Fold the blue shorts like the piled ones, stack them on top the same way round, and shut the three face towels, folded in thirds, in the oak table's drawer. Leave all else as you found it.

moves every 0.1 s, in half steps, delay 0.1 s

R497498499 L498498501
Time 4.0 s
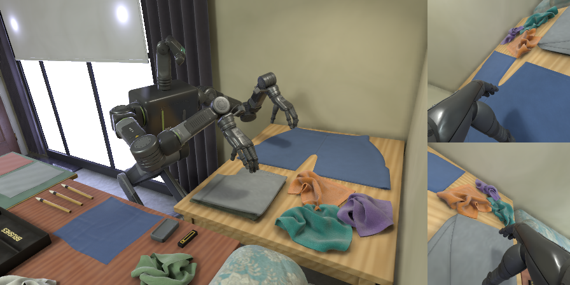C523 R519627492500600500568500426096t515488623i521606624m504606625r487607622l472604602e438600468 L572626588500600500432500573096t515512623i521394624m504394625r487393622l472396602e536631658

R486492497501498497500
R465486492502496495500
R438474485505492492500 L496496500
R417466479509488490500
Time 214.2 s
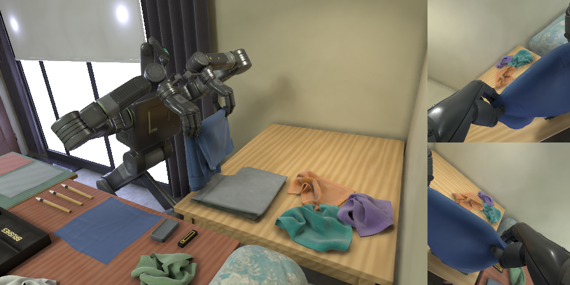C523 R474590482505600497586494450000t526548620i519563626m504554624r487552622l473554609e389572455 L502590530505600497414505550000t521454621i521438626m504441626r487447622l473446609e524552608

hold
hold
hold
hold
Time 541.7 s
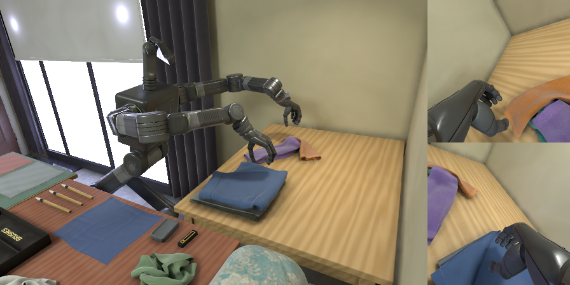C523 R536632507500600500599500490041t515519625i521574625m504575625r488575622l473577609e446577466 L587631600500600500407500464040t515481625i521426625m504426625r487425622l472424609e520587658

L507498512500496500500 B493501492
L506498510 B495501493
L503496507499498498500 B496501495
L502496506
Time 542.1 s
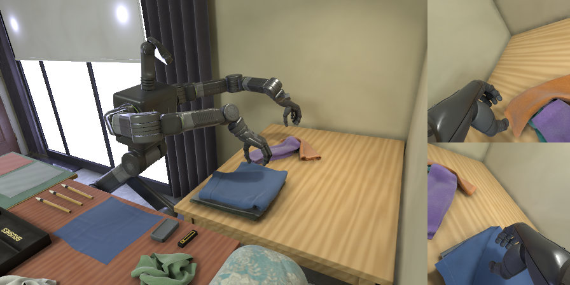C523 R532632506500600500599500488041t515519625i521574625m504575625r488575622l473577609e440577467 L587631600500600500407500464040t515481625i521426625m504426625r487425622l472424609e519588657

L501498502500498500500 B499500499
hold
hold
L496496500
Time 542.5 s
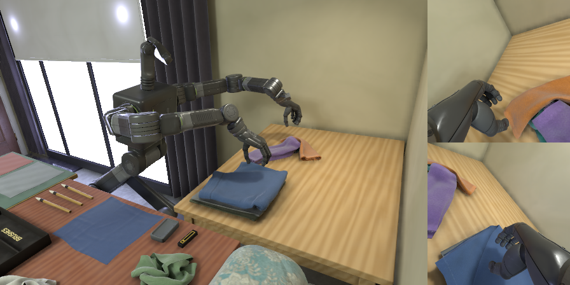C523 R531632506500600500599500487041t515519625i521574625m504575625r488575622l473577609e439577467 L587631600500600500407499464040t515481625i521426625m504426625r487425622l472424609e519588657

hold
hold
hold
R503498514t500502500i500499500m500499500r500499500l500499500 L497498499500504500500t500498500i500501500m500501500r500502500l500501500
R510498531500502500500 L497498499500508500500t500497500
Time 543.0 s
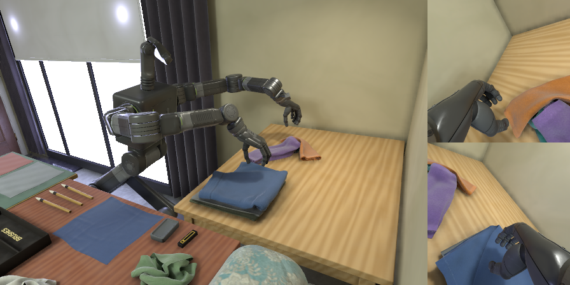C523 R531632506500600500599500487041t515519625i521574625m504575625r488575622l473577609e439577467 L587631600500600500407500464040t515481625i521426625m504426625r487425622l472424609e519588657

R517498554500504500500 L498500501500512500500t500498500i500502500m500502500
R518498564500506500500m500499500r500499500l500499500 L497502503500514500500i500502500r500501500l500501500
R521498571500506500500 L497502503500518500500r500501500
R523498570500508500500 L496502501499518498500t500498500r500501500l500502500
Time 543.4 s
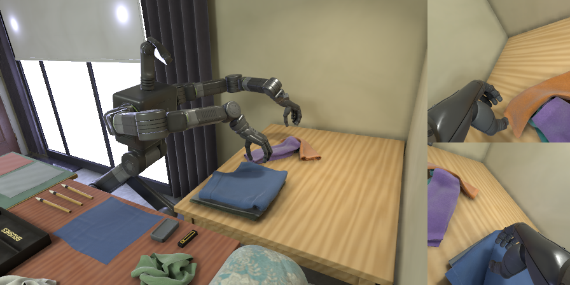C523 R534632514500600500599500485038t515521625i521573625m504573625r488574622l473576609e445576471 L587632600499600500405499470036t515479625i521428625m504427625r487427622l472425609e519588659

R521498571500508500500 L497502499501518497500t500499500i500501500m500501500r500501500
R521498569500506500500i500499500 L497504499502516499500t500498500r500501500
R521498569499506498500 L497504499500518500500i500501500m500501500r500501500
R521498569499506498500 L496506500500518500500r500501500l500501500
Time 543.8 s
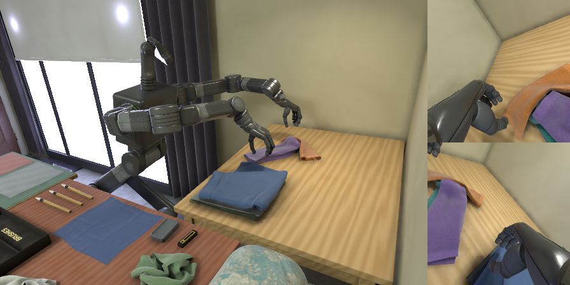C523 R540632529500600500598500480037t515521625i521573625m504573625r488573622l473576609e456575483 L587633600500600500401500483034t515477625i521429625m504429625r488428622l472426609e517589663

R519498570499508498500 L496506501500518500500i500501500m500501500r500501500
R518500568502508499500 L498506501500518500500t500498500r500502500l500502500
R518504568502508499500 L498508501500520500500t500499500i500501500m500502500r500501500
R518510568500508500500 L497510499499522498500t500498500i500502500m500502500r500501500
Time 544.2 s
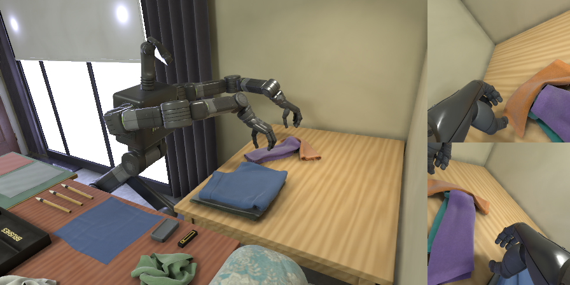C523 R544632541500600500597500476037t515521625i521572625m504573625r488573622l473576609e462575492 L587634601500600500400500494032t515476625i521430625m504429625r488430622l472427609e517590665

R517514566500508500500 L496510501500522500500r500501500
R518520568500508500500 L496510501500522500500i500502500m500502500l500501500
R517524566499508498500e532544567 L496512501500522500500i500501500m500501500r500501500
R516526564499508498500e529562564 L498514501500520500500t500499500i500501500m500501500r500501500l500502500
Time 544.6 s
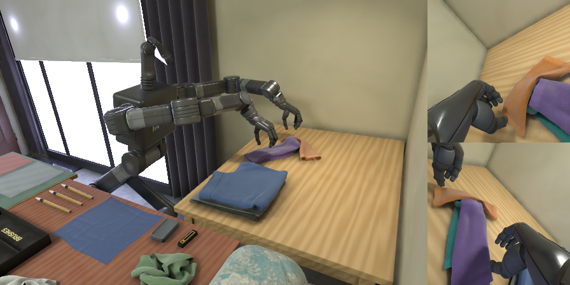C523 R548635555500600500596500470037t515521625i521572625m504573625r488573622l473576609e469577504 L587637601500600500400500508028t515475625i521432625m504432625r488431622l472429609e515592668

R513524555502508499500e521562554 L498512501500518500500l500501500
R510516541500506500500e514548548 L497508499499514498500
R502508523e507530529
R499502509499502498500 L496500500
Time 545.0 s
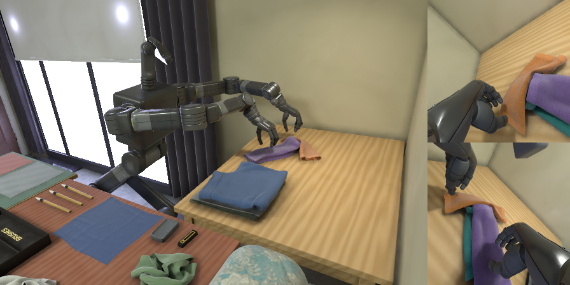C523 R551640565500600500594500466037t515521625i521572625m504573625r488573622l473576609e473588515 L587640601500600500402500520027t515474625i521433625m504432625r488432621l472430610e514593670

hold
hold
hold
R497498499
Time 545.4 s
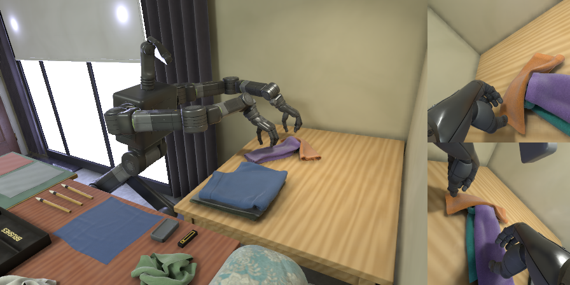C523 R551641567500600500594500465037t515521625i521572625m504573625r488573622l473576609e473589516 L587640601500600500402500521026t515474625i521433625m504433625r488432621l472430610e514593670

hold
R497498497 L497496497
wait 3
R497502499 L496502500
R497508499 L496508500
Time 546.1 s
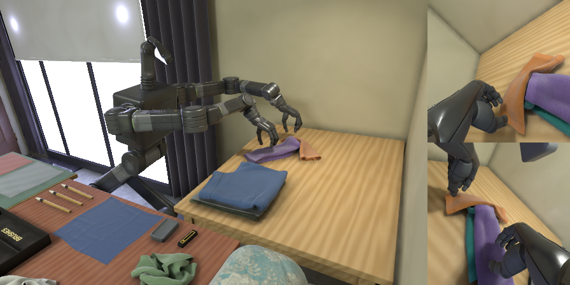C523 R551641566500600500594500465037t515521625i521572625m504573625r488573622l473576609e473589516 L587640601501600500402501521026t515474625i521433625m504433625r488432621l472430610e514593670

R497514499 L497518499
R497518499 L499522498
R497520499 L499526498
R497520499 L497526499
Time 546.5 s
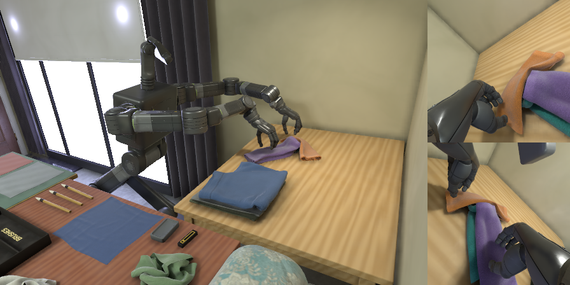C523 R551645566500600500594500465037t515521625i521572625m504573625r488573622l473576609e473591516 L587645601500600500402500521026t515474625i521433625m504433625r488432621l472430610e514595670

R496520500 L497524499e503504497
R496518500 L497524497
R497516499 L497520497
R499510498e500518504 L497514499
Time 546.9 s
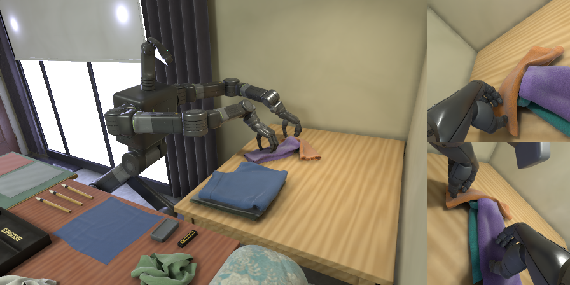C523 R551648566500600500594500465037t515521625i521572625m504573625r488573622l473576609e474593516 L587649601500600500402501521026t515474625i521433625m504433625r488432621l472430610e514596670

R497508499 L498508501
hold
hold
Rt500501499i499500500m500499500
Li500499500
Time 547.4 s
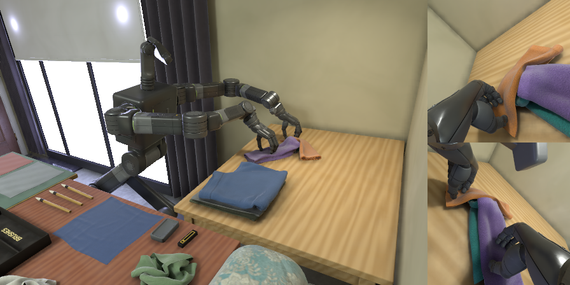C523 R551650566501600500594499465036t515521624i521572625m504573625r488573622l473576609e474595516 L587651601501600499402501521026t515474625i521434625m504433625r488432621l472430610e514597669

hold
R497502499501498502500 L494500502501498502500i500498501
R495500498501494502500 L491500505501494502500
R494500496500488500500t501500501i500501501 L485500512501490502500
R493500492500484500500i501501501 L481498516502484499500
R493502492500480500500 L476496520502480499500
